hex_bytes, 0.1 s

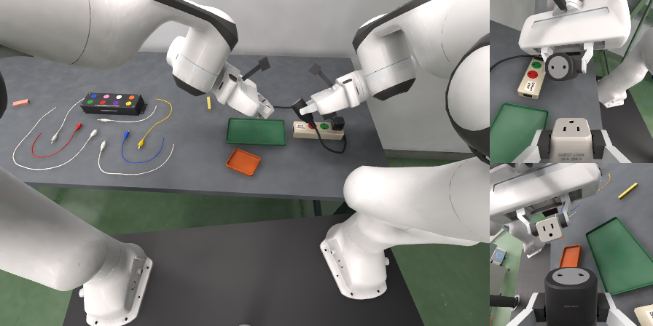R 177 475 511, -89 44 -10, 18 56 81, 45. L 58 455 506, 85 49 -18, 1 -36 -93, 38. Camera 652, 0 83 55, 100 0 0

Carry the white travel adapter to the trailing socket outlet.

8238037E083686A8479148917C07F87F68C277EA7B
